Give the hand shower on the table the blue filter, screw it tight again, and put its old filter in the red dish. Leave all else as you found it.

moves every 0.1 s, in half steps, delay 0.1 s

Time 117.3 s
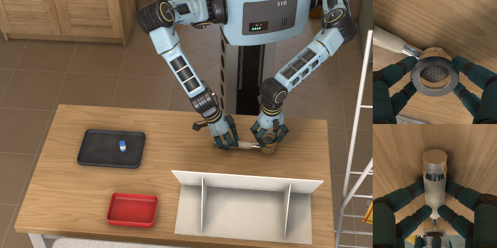C548 R526890581544590495512500599017t518483630i519517630m481511629r481488629e468780617 L558880577500600500595500532042t519529630i519471631m481471631r481529631e614799624

L569472586500514500500i502542480m502542480r502459481
L583496602500516500500i502542480m502542480r502459481
L575530594502516499500i502542480m502542480r502459481
L557568570502516499500i502542480m502542480r502459481
L533588544502514499500i502542480m502542480r502459481
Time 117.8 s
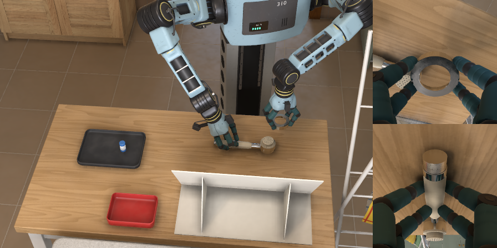C548 R527890581544590495512500599017t518483630i519517630m481511629r481488629e468780617 L570875592500600498597501522042t519529630i519471631m481471631r481529631e630788628

L517588521502512499500i502542480m502542480r502459481
L507570510502508499500i502542480m502542480r502459481
L503550505502506499500i502542480m502542480r502459481
L503532505i502542480m502542480r502459481
L502516504i502542480m502542480r502459481
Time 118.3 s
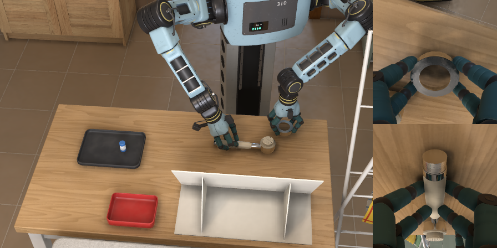C548 R526890581544590495512500599017t518483630i519517630m481511629r481488629e468780617 L574890597500600500599500515042t519529630i519471631m481471631r481529631e631794626

Li502542480m502542480r502459481
Li502542480m502542480r502459481
Li502542480m502542480r502459481
Li502542480m502542480r502459481
Li502542480m502542480r502459481
Li502542480m502542480r502459481
Li502542480m502542480r502459481
L500500500i502542480m502542480r502459481
Li502542480m502542480r502459481
Li502542480m502542480r502459481
Li502542480m502542480r502459481
Li502542480m502542480r503459481
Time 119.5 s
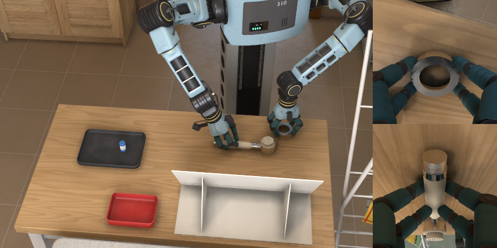C548 R526890581544590495512500599017t518483630i519517630m481511629r481488629e468780617 L574892597500600500599500514042t519529630i519471631m481471631r481529631e631795626

Li503542479m503542479r503459480
Lt499480495i502533487m502533487r502468488
Lt500493499i501512498m501512498r501488498
Lt500501500i500499500m500499500r500501500
Lt500503500i500497500m500497500r500503500
Lt500504500i500496500m500496500r500504500
Lm500497500
Li500497500m500497500
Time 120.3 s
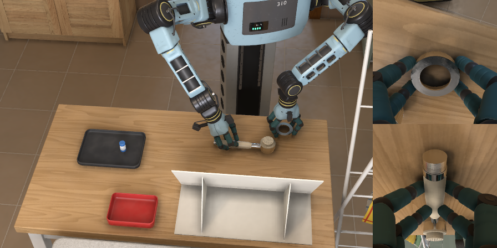C548 R526890581544590495512500599017t518483630i519517630m481511629r481488629e468780617 L574892597500600500599500514049t520533630i519468631m481468631r481533631e631795626

Lt500500499
Li500497500m500498500
Lm500498500
L501496502
L501486502t500500501
L501468502
L502444504t499501501
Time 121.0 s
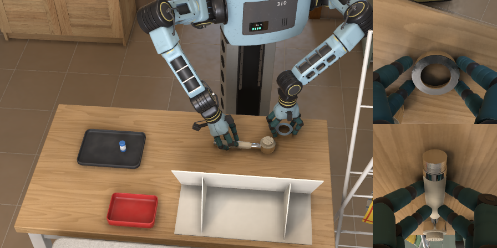C548 R526890581544590495512500599017t518483630i519517630m481511629r481488629e468780617 L574891597500600500599500514054t520534630i519464631m481464631r481535631e631795626

L499424498
L484416481r500501500
L465418457
L444442432
L430470416
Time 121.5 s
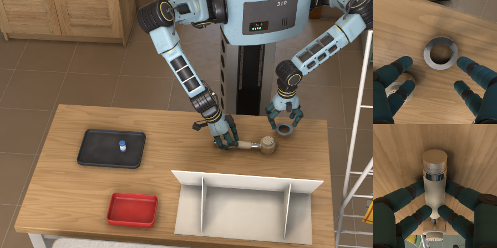C548 R526890581544590495512500599017t518483630i519517630m481511629r481488629e468780617 L571877593501600500599499514055t519535631i519464631m481464631r481535631e631789628

L427500415
L436522424
Rm501469482r501531482 L457536450
L478544473496500502500
L491542491
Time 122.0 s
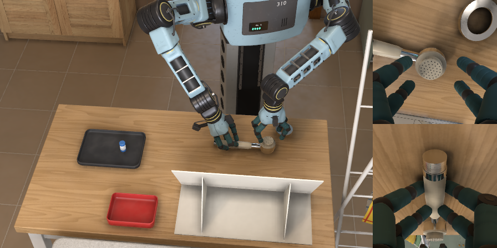C548 R526890581544590495512500599017t518483630i519517630m481511629r481488629e468780617 L558878578501600501599499514055t519535631i519464631m481464631r481535631e615798624

L499534498
hold
L503510501
hold
hold
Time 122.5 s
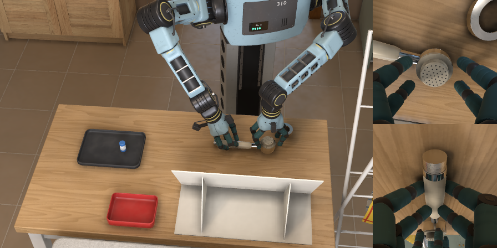C548 R526890581544590495512500599018t518483630i519517630m481511629r481488629e468780617 L558884577500600500599500514055t519535631i519464631m481464631r481535631e613803623

hold
Rt500524488i500462473m501476488r501524488 Lt500494500i500506500m500506500r500494500
Rt500509497i500485494m500492497r500509497 Lt500488500i500512500m500512500r500488500
Rt500499500i500501500m500501500r500499500 Lt500488500i500512500m500512500r500488500
Rt500497500i500503500m500504500r500497500 Lt500488500i500512500m500512500r500488500
Rt500495500i500504500m500506500r500494500 Lt500489500i500512500m500512500r500487500
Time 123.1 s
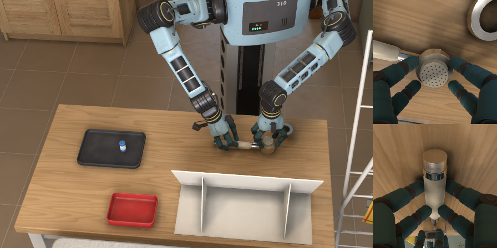C548 R526890581543590495512500599021t519481631i519519631m481512629r481488629e468780617 L558884577500600500599500514034t519524631i519474631m481474631r481525631e613803623

Rt500493500i500506500m500512501r500488501 Lt500498500i500505499m500505499r500495499
Rm500511501r500487501 Lt500494498i500511497m500510497r500490497
Rt500498500i500503500m500508501r500492501 Lt500493497i500511496m500510496r500491496
R501496502r500497501 Lt500492497i500512496m500511496r500489496
R501484502 L502494504t500491497i500514495m500512495r500488495
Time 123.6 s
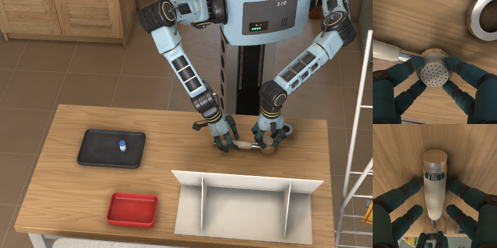C548 R526890581542591495512500599034t519475631i519525631m481524630r481475630e470780616 L557884577500600500599500514025t519520631i519479631m481480631r481519631e613803623

R501470502m500501501r500500501e487490515 L502488504t500490497i500515495m500513495r500487495
R502448504501508502500e485478528 L502482504t500489496i500516494m500515494r500485494
R504434505502518504500e486466536 L502478504t500491497i500515495m500513495r500487495
R513426503500530504500e505450538 L502470504
R522428500500540504500e526442534 L504464505498502501500
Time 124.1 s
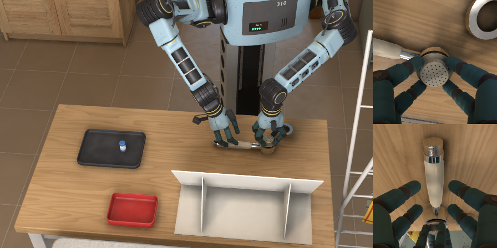C548 R526882581541591493517500599033t519475631i519525631m481525631r481475631e468776620 L558881577500600500599500514025t519520631i519479631m481481631r481519631e613801623

R538442499500544504500e546442522 L514454506492504502500
R548458499501548502500e544460507 L529450510487508504500
R557474499501548502500e532484493 L551458517478512506500
R562488499500550500500e519506480 L566474526475514508500
R564494498497550499500e515520471 L575486530472516507500
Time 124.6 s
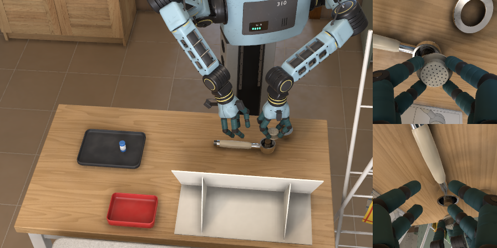C548 R534873580534592482547500589033t519475631i519525631m481525631r481475631e475766624 L563873578498600491600503509025t519520631i519479631m481481631r481519631e620793625

R564498495496550497500e514528464 L578492531471516505500t499489496i500517494m500515494r500485494
R569500495495550494500e515536457 L578494531471516505500t499491497i500515495m500513495r500487495e581448543
R571500494493550495500e516544452 L575494530471514505500
R571500494492546493500e517552449 L570494528476512505500
R568498493492542493500e518558451 L562496527481510503500
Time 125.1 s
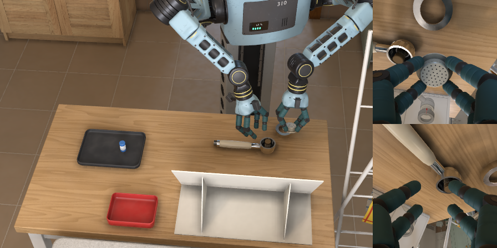C548 R547873579527591469573501568033t519475631i519525631m481525631r481475631e478771617 L578871583492595471600508497025t519520631i519479631m481481631r481519631e638782633

R559498493494534492500e516558456 L549498523487508502500
R548498494496524493500e512552465 L536498518e541502520
R530500498498514496500e506536477 L521498510496504500500e529508510
hold
R505500502499502498500 L504500503500500500500
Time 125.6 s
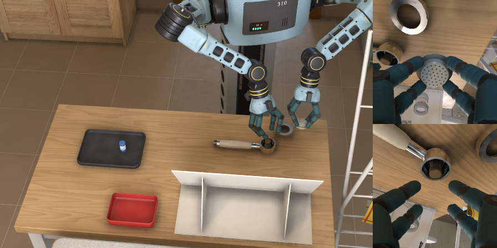C548 R557873577523589462585500552033t519475631i519525631m481525631r481475631e481781609 L586871586489593464599509492025t519520631i519479631m481481631r481519631e648779639

hold
hold
hold
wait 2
R498498501
hold
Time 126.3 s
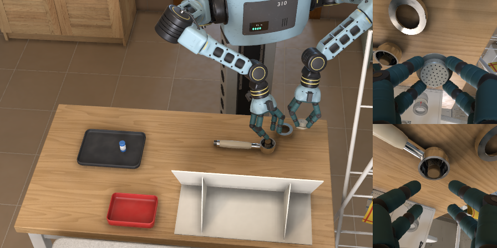C548 R558873577524589461585500552033t519475631i519525631m481525631r481475631e481782609 L586871586489593464599509492025t519520631i519479631m481481631r481519631e649780639

hold
hold
R505514496t500504501i500496501m500495500r500505500
R508528489e509530482
R510538484t500504500i500496500e508544476
R508540485t500504498i500493498m500493498r500507498e505548478
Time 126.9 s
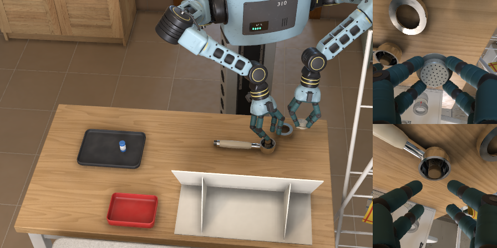C548 R558874576524589461585500552029t519478631i519523631m481522631r481478631e482783608 L586871586489593464599509492025t519520631i519479631m481481631r481519631e649780639

R505534491t500501500i500499500m500499500r500501500e503538483
R503526496e503530487
R503520501e505520491
R501516502i500501500e505518493
R501512502e502514495
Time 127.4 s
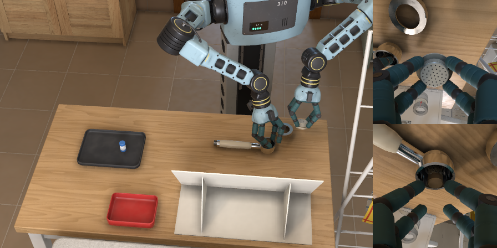C548 R559881574523589461585500552024t519480631i519520631m481520631r481481631e483791604 L586871586489593464599509492025t519520631i519479631m481481631r481519631e649779639

hold
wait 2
Rt500498500
Ri500502501
Rt500504500i500497501m500495500r500505500
hold
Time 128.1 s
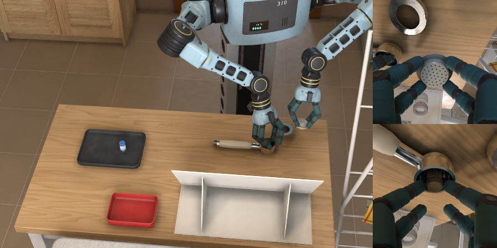C548 R559882574524589461585500552021t519481630i519518631m481520631r481481631e483792604 L586871586489593464599509492025t519520631i519479631m481481631r481519631e649779639

Ri500496500m500495500r500505500
Rt500501500i500496499m500497499r500503499
Rt500506497i500488495m500490496r500510496
Rt500511495i500481491m500483492r500516492
R499494503t500513495i500479491m500483492r500517492
R499484503t500514495i500479491m500488494
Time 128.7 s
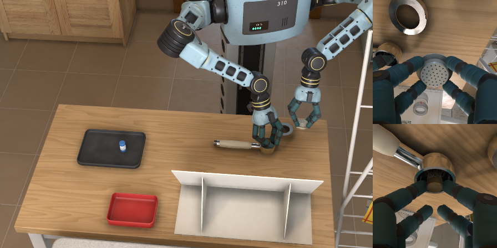C548 R559883574523589461585500552015t519484630i519516631m481508628r481492628e483792604 L586871586489593464599509492025t519520631i519479631m481481631r481519631e649779639

R499470503t500513495
R501460502
R492446502500502500500
R477430503500504500500
R445432502500508500500
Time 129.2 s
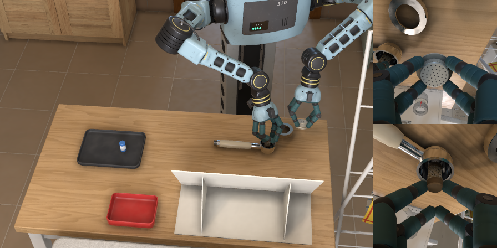C548 R559877574523589461586500552014t519485630i519516631m481506627r481494627e481789606 L586871586489593464599509492025t519520631i519479631m481481631r481519631e649779639

R408450503499514503500
R377474503499518503500
R360490504501520502500
R355498504501522502500
R353500505501524502500
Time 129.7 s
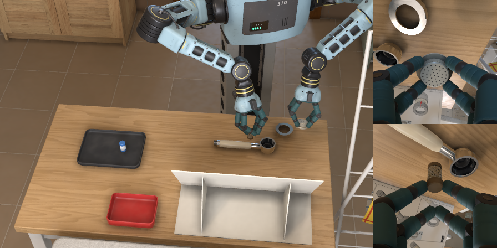C548 R541868574520589459590501544014t519485630i519515631m481506627r481494627e464787616 L586871586489593464599509492025t519520631i519479631m481481631r481519631e649779639

R353500505500526504500e390582603
R354500507499526503500
R354500507499528503500
R356502506499530503500
R357502503497530504500
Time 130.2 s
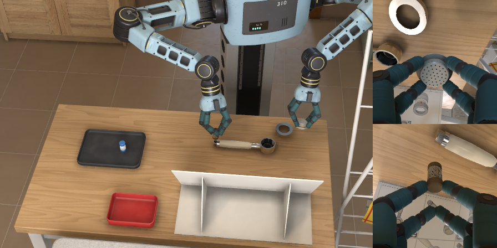C548 R511868574513589456596501529014t519485630i519515631m481506627r481494627e441805639 L586871586489593464599509492025t519520631i519479631m481481631r481519631e649780639

R357504499497532504500e493638608
R355504491497532504500e505604591
R353502481497532504500e508566567
R356502466497532504500
R362500450495532504500
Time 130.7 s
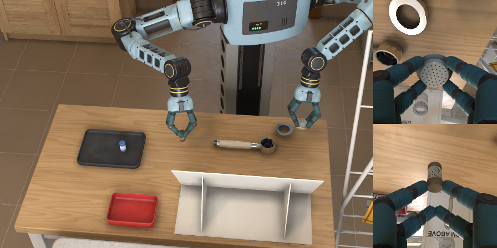C548 R482868572503588453600501509014t519485630i519515631m481506627r481494627e438832660 L586871586489593464599509492025t519520631i519479631m481481631r481519631e649780639

R374500430495532503500
R390500412493530504500
R410498393493528504500
R431498378493528504500
R445496369492528502500
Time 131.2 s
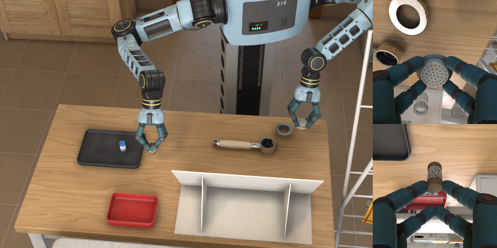C548 R458869558493587451599501489014t519485630i519515631m481506627r481494627e437829657 L586871586489593464599509492025t519520631i519479631m481481631r481519631e649780639

R453492363492526502500e545324364
R458490360490524503500e575352358
R471490356489522501500e598408354 L502498504
R485508365489518501500e604460362
R492538388491514500500e600500382
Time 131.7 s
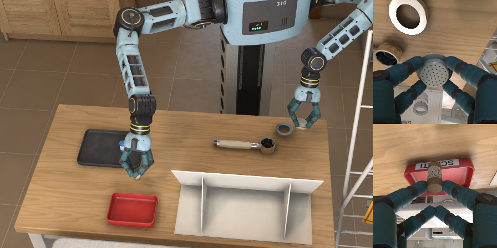C548 R447869530484585450596502471014t519485630i519515631m481506627r481494627e446799631 L586871586489593464599509492025t519520631i519479631m481481631r481519631e649779639

R497560421493510499500e587520406
R501566457494506501500e573516431
R503556483e562504449
R501540497e551496464
R498522501e542494473
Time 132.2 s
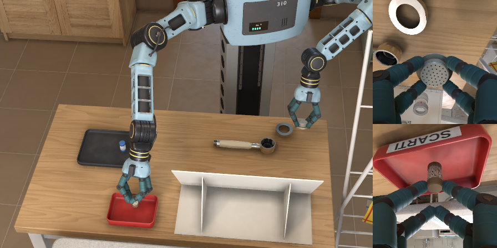C548 R446879515481584449594500465014t519485630i519515631m481506627r481494627e462800613 L586871586489593464599509492025t519520631i519479631m481481631r481519631e649779639

Re525498483
hold
hold
R502498504
hold
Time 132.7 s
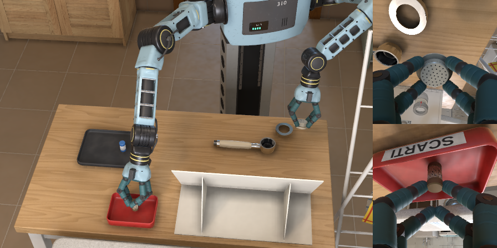C548 R446882514480583448594500465014t519485630i519515631m481506627r481494627e467798609 L586871586489593464599509492025t519520631i519479631m481481631r481519631e649779639

hold
hold
R504496503
R504496505
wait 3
Rt500510497i500484494m500492497r500507497
Rt500503499i500494498m500497499r500503499
Rt500499500i500501500m500501500r500499500
Rt500497500i500503500m500503500r500497500
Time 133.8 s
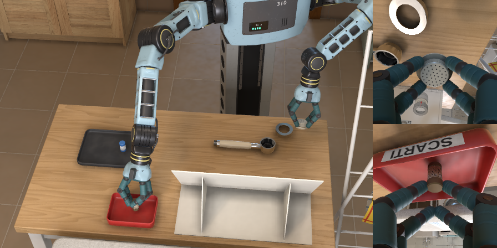C548 R446882514480583448593500465016t519484631i519516631m481506628r481494627e467798609 L586871586489593464599509492025t519520631i519479631m481481631r481519631e649779639

Rt500495500i500505500m500505500r500495500
Rt500490500i500510500m500514502r500486502
Rt500492500i500508500m500515503r500485503
Ri500505500m500513503r500487503
Rm500508502r500492502
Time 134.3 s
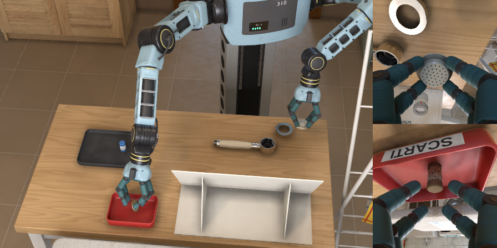C548 R446882514480583448593500465035t519474631i519525631m481519630r481481630e467798609 L586871586489593464599509492025t519520631i519479631m481481631r481519631e649779639

hold
Rm500503500r500497500
Rr500498500
R502494504m500501500
R502482504
R501468506
R500450518500502500500
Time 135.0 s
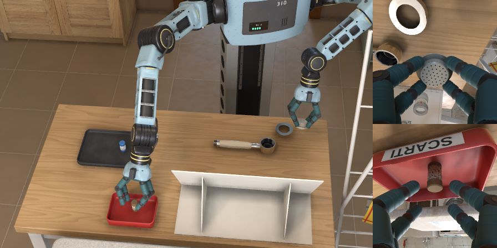C548 R446881514480583448594500465036t519474631i519526631m481526631r481474631e467798610 L586871586489593464599509492025t519520631i519479631m481481631r481519631e649779639

R496436538502504499500
R491438569504508498500
R486450603507512496500
R482466627509516496500
R479476639510520493500e482420573
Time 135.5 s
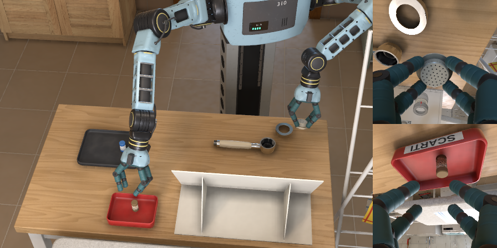C548 R445871523479584449592500462036t519474631i519526631m481526631r481474631e465785616 L586871586489593465599509492025t519520631i519479631m481481631r481519631e649779639

R478482642511522495500e479432579
R479484644511522495500e473444587
R479484644511522495500e473452589
R479484644511522495500e470460597
R478486642511520495500e463472605
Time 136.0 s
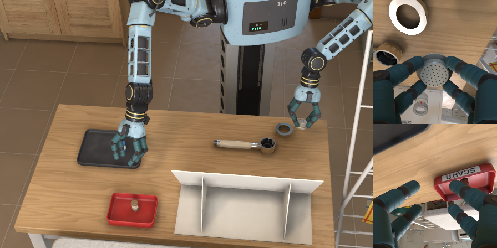C548 R440867550476587457586499449036t519474631i519526631m481526631r481474631e461770633 L586871586489593465599509492025t519520631i519479631m481481631r481519631e649780639

R479490639512520497500e459486612
R479504622510516497500e459504598
R480520599508514498500e468510571
R484532563
R486536531504506498500
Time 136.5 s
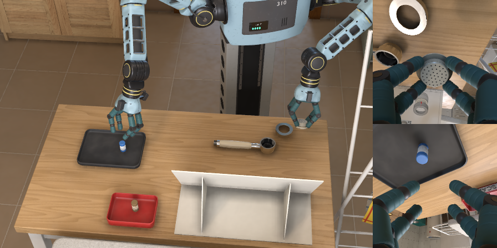C548 R436866576474590465579499439036t519474631i519526631m481526631r481474631e454766654 L586871586489593464599509492025t519520631i519479631m481481631r481519631e649780639

R495526512
hold
hold
hold
hold
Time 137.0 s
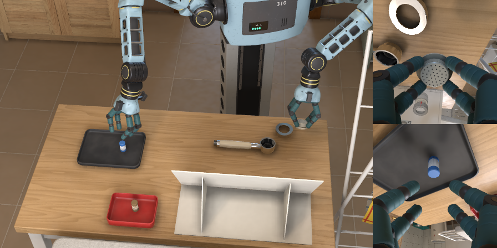C548 R434871580474591467578500437036t519474631i519526631m481526631r481474631e452768654 L586871586489593465599509492025t519520631i519479631m481481631r481519631e649780639

R501498502
hold
hold
R500498500
hold
hold
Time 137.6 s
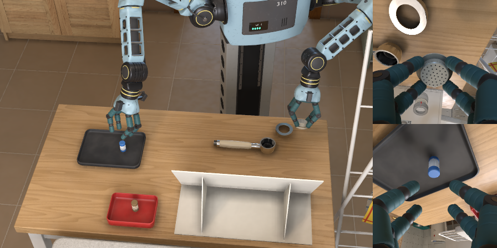C548 R434871580474591467578500437036t519473631i519526631m481526631r481474631e452768654 L586871586489593464599509492025t519520631i519479631m481481631r481519631e649780639

hold
R494514496
R488530488
R483542484
R482546482
R488540488
